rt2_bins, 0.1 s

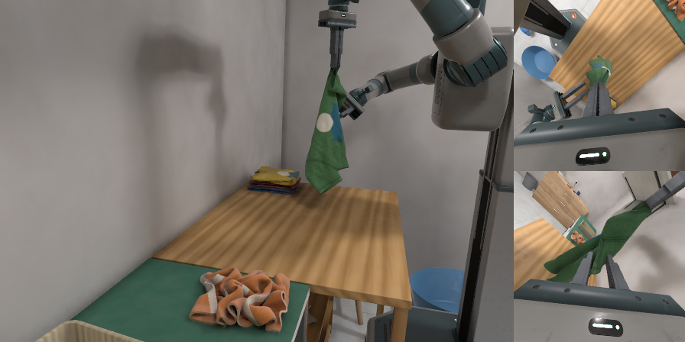R 456 -55 1126, 23 96 -15, 74 -7 67, 33. L 462 37 1293, -1 0 -100, 65 76 -1, 2. Base. Camera 318 1413 1254, 28 -93 -24, -96 -29 1

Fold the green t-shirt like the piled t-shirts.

0 129 133 127 128 128 128 190 128 128 128 128 128 128 255 128 128 128
